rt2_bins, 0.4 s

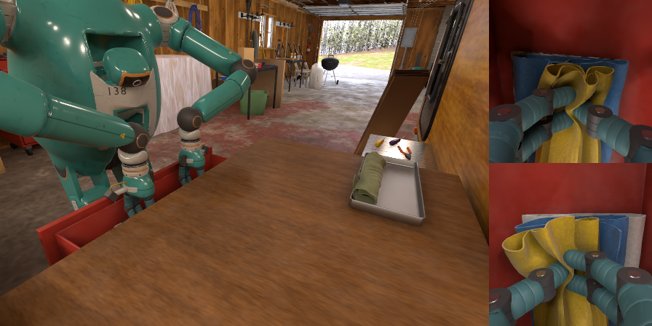R 293 -125 701, -1 0 -100, -100 -4 1, 0, tips 0 -10 144, 12 2 145, -12 2 144. L 286 77 701, 0 0 -100, 100 4 0, 0, tips 0 10 144, 12 -3 145, -12 -4 144. Base. Camera 810 -473 1138, -47 78 -41, 85 53 3

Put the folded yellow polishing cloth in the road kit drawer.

0 128 128 127 128 128 128 255 128 128 128 128 128 128 128 128 128 128 129 127 128 128 128 255 128 128 128 128 128 128 128 128 128 128 128 128
